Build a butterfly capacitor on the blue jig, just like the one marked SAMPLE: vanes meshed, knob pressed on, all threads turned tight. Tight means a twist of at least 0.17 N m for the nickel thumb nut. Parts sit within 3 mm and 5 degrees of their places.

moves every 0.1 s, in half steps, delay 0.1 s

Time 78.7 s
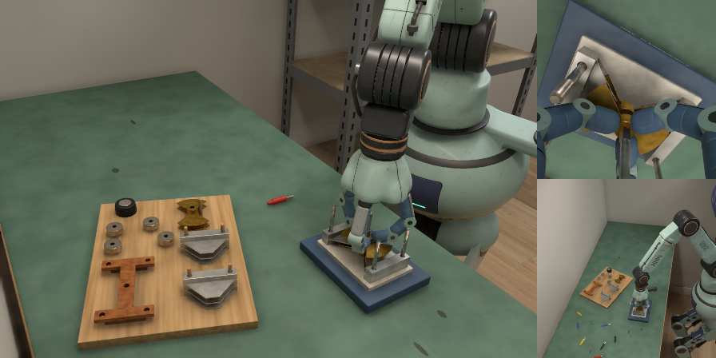C531 R539614394500600499550499413012t500485631i511506631m488507632e564486447

R500510500
R500506500
hold
hold
Rt500505497i493496495m508496495
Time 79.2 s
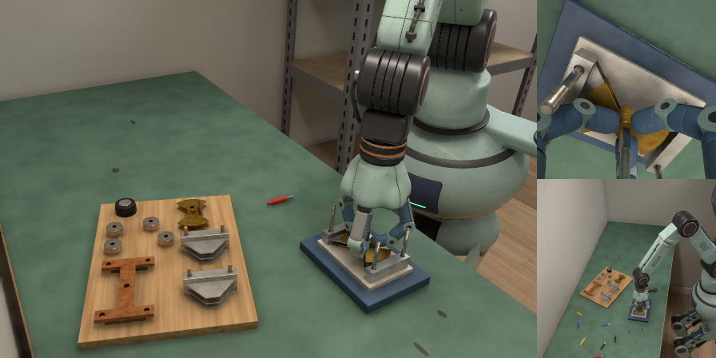C531 R539616394500600499550499413012t500485631i512506632m488507632e564487445

R500500500t500501500i499499500m501499500
Rt500498500i502501500m498501500
R500496500t500496500i503502500m497502500
R500480500t500491500i508505500m492505500
R500460500t500491500i509505500m492505500
R500438500t500495501i506504501m494503501
R498422500
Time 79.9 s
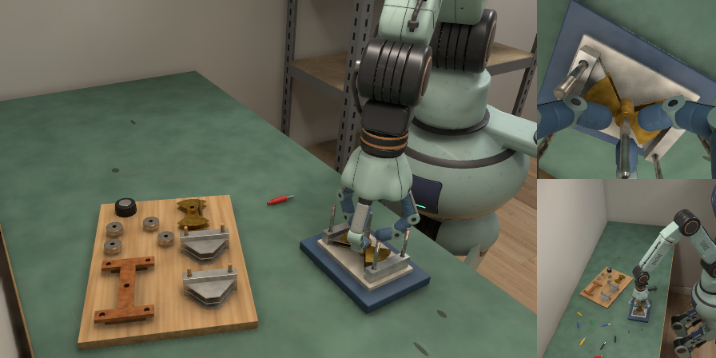C531 R539611394500600499550499413027t500477632i518510632m482511632e565485448

R490432502
R476452501500504500500
R445476500500508500500
R413494500500512498500
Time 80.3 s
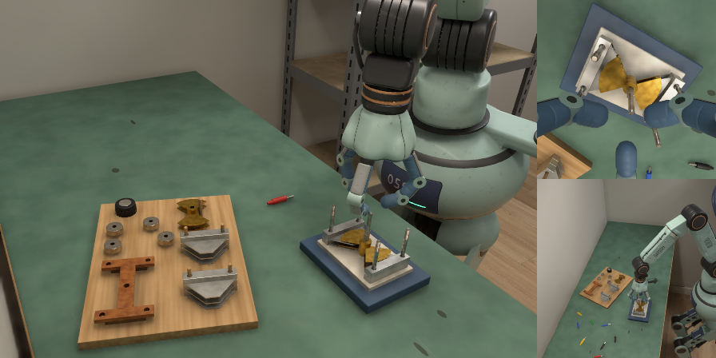C531 R537597394500600499549499413032t500475633i521512633m479512633e568480455

R388502501500518498500
R374504503498522500500
R371516504498522500500
R368532502498524500500
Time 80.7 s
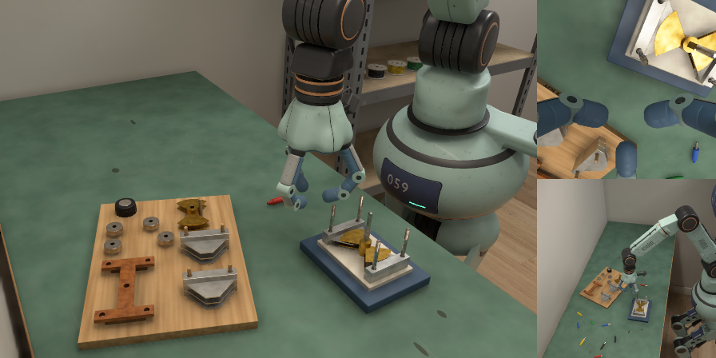C531 R514597395501600498538498407032t500476633i521512633m479512633e559485452

R374550503498522500500
R387560503498518500500
R417550501498512502500
R451532501498506502500
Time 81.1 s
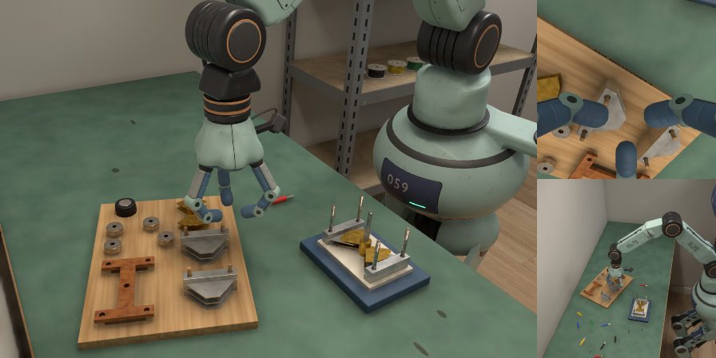C531 R486606396502600497522496403032t500476633i521512633m479512633e542499446

R478516500
hold
hold
R502500500
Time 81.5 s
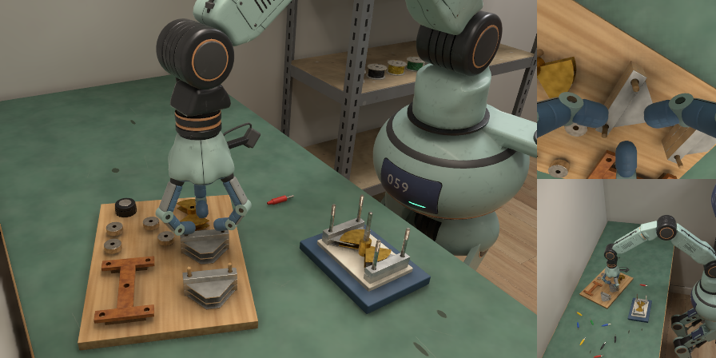C531 R480611396501600496520496402032t500476633i521512633m479512633e538503445

R502502500
R500514502498502500500
R500528502
R500528502500502500500
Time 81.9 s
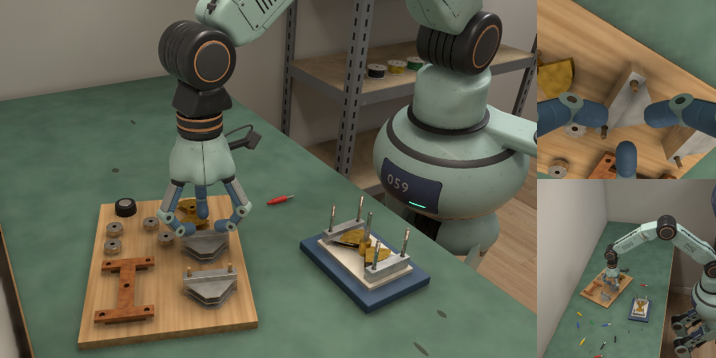C531 R480612396501600495519495402032t500476633i521512633m479512633e538503445

R500522500
R500516500
R500508500
hold
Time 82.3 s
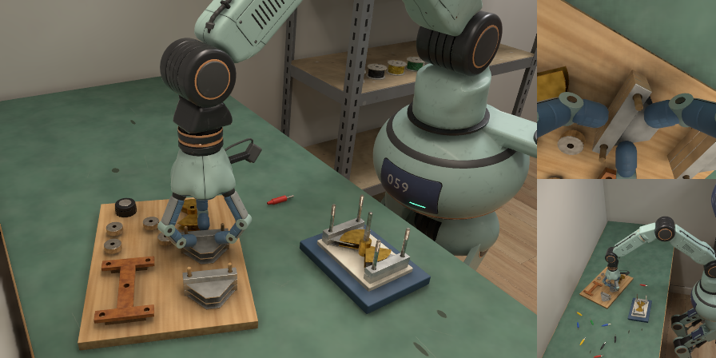C531 R480617396501600495518495402032t500476633i521512633m479512633e536506444

R500500500
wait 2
Rt500506500i496498500m505498500
R500502500
Rt500506500i496497500m505497500
Rt500504500i496497500m505497500
